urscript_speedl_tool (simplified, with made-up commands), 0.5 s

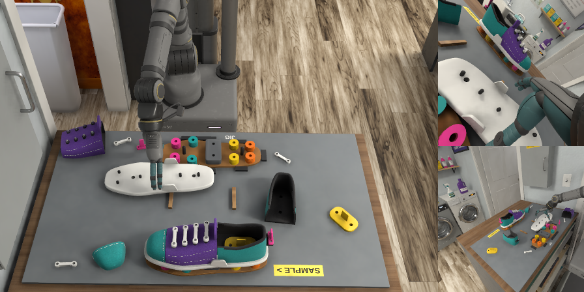R -152 1072 870, 2 100 0, 2 0 -100, 81, tips 13 -24 95, 18 102 96, 3 103 97. Base. Camera 1997, 1 75 67, 100 -1 0

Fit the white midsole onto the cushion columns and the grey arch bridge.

speedl(in_tool([-0.002, 0.001, 0.069, 0.00, 0.00, 0.00]), a=5)
rq_move(0)
set_thumb([0.000, 0.000, 0.000])
set_index([0.000, 0.000, 0.000])
set_middle([0.000, 0.000, 0.000])
set_base([0.000, 0.000, 0.000])
